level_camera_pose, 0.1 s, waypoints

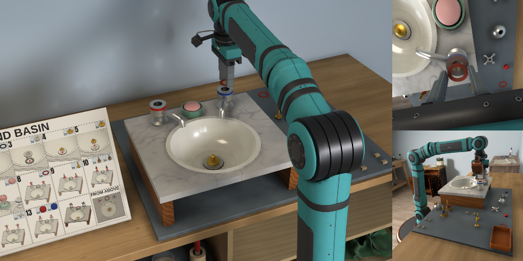R 68 703 1243, 1 100 0, -35 0 94, 39. Camera 924, -2 58 81, 100 3 0
R517676561501600500465500594039

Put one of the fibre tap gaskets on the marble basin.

R516680561501600500465500594037
